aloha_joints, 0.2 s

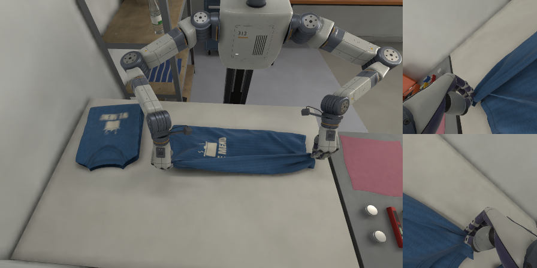R joints 70 55 -74 89 65 -69 35, 613 -323 868, -21 0 -98, 98 0 -21, 1, tips 14 35 125, 22 51 126, 2 52 127, -13 47 122, -28 49 109. L joints 59 69 -72 120 44 -64 58, 521 289 860, 0 0 -100, -100 0 0, 0, tips 16 -51 119, 24 -58 126, 4 -55 126, -12 -49 122, -28 -51 109. Torso joints 649. Base. Camera 950 -146 1641, -54 -6 -84, -8 100 -2
[1.030, 1.198, -1.252, 2.088, 0.770, -1.111, 1.019, 0.00, 0.016, -0.051, 0.119, 0.024, -0.058, 0.126, 0.004, -0.055, 0.126, -0.012, -0.049, 0.122, -0.028, -0.051, 0.109, 1.229, 0.962, -1.283, 1.556, 1.132, -1.203, 0.616, 0.01, 0.014, 0.035, 0.125, 0.022, 0.051, 0.126, 0.002, 0.052, 0.127, -0.013, 0.047, 0.122, -0.028, 0.049, 0.109, 0.649, 0.000, 0.000, 0.000]

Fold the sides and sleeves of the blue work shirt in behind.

[0.995, 1.217, -1.261, 2.125, 0.728, -1.099, 1.056, 0.00, 0.020, -0.074, 0.105, 0.019, -0.034, 0.115, 0.005, -0.043, 0.119, -0.012, -0.049, 0.122, -0.028, -0.051, 0.109, 1.229, 0.962, -1.283, 1.556, 1.132, -1.204, 0.616, 0.00, 0.021, 0.077, 0.102, 0.018, 0.027, 0.113, 0.005, 0.037, 0.118, -0.012, 0.047, 0.122, -0.027, 0.049, 0.109, 0.649, 0.000, 0.000, 0.000]
